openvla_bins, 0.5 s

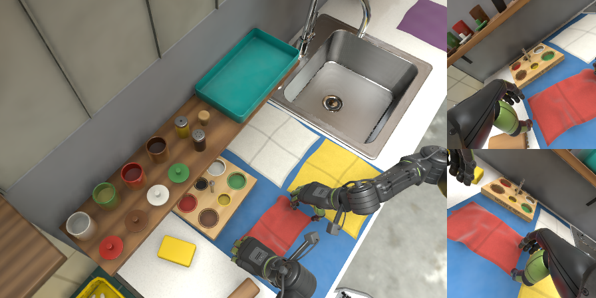R 241 186 1018, -3 57 82, -78 -53 34, 47, tips 15 16 124, 21 77 125, 4 78 126, -13 78 121, -28 80 109. L 85 281 912, 5 41 91, 78 55 -30, 47, tips 15 -16 124, 21 -77 125, 4 -77 126, -13 -78 121, -28 -80 109. Base. Camera 1038, 0 -48 -88

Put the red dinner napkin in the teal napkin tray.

120 112 129 132 122 129 125 128 128 128 128 128 128 128 128 128 128 128 128 128 128 128 128 128 128 128 128 128 125 128 128 128 128 128 128 128 128 128 128 128 128 128 128 128 128 128 128
